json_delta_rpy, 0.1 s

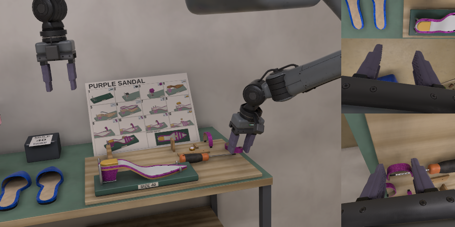R 229 -276 63, 34 -1 -94, 45 88 15, 47. L 509 175 334, 1 -1 -100, -71 -71 0, 56. Base. Camera -415 716 504, 67 -70 -25, -74 -67 -7

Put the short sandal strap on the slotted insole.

{"right": {"position": {"x": 7.7, "y": 14.6, "z": 5.1}, "rotation": {"roll": 7.3, "pitch": -0.6, "yaw": -6.2}, "grip": 0.47}}
